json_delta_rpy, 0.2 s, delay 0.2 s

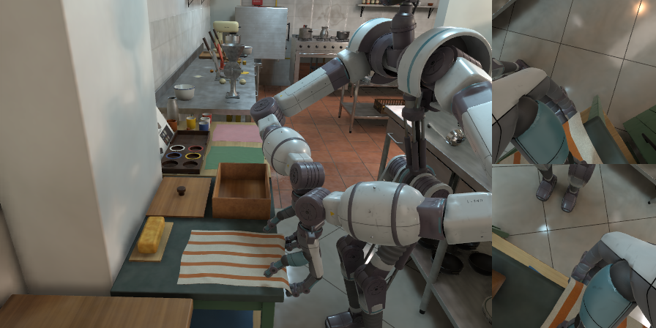R 479 175 4, 68 -12 -73, -72 13 -69, 57, tips 21 10 153, 30 87 155, 6 88 155. L 515 380 0, 68 -12 -73, 71 -12 69, 65, tips 21 -4 153, 30 -90 154, 6 -91 154. Camera 755 1120 727, -15 -89 -43, -99 16 2

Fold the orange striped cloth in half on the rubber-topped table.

{"right": {"position": {"x": -1.6, "y": 0.5, "z": 2.8}, "grip": 0.42, "index": {"index_x": 0.0, "index_y": -3.0, "index_z": 0.0}, "middle": {"middle_x": 0.0, "middle_y": -3.1, "middle_z": 0.0}}, "left": {"position": {"x": -2.6, "y": -0.2, "z": 3.3}, "grip": 0.49, "index": {"index_x": 0.0, "index_y": 3.1, "index_z": 0.0}, "middle": {"middle_x": 0.0, "middle_y": 3.1, "middle_z": 0.0}}}
